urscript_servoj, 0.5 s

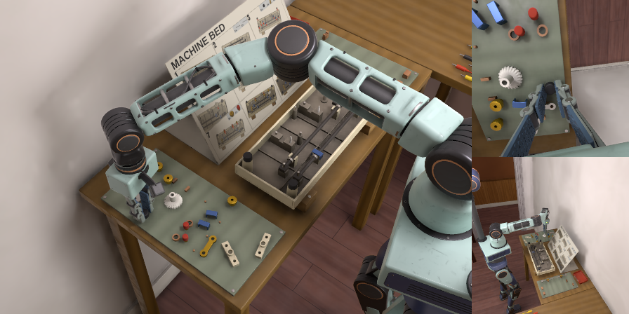R joints 20 82 70 72 -77 74 56, 627 137 24, 1 0 -100, 12 99 0, 19. Torso joints 441. Base. Camera 160 663 1093, 25 -56 -79, -92 -40 -1
servoj([0.3553, 1.4369, 1.2235, 1.2635, -1.3354, 1.2832, 0.9700])
rq_move(220)
set_torso([0.441])
set_base([0.000, 0.000, 0.0000])

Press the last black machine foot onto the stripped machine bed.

servoj([0.4083, 1.3999, 1.2615, 1.3239, -1.3282, 1.3155, 0.9772])
rq_move(255)
set_torso([0.442])
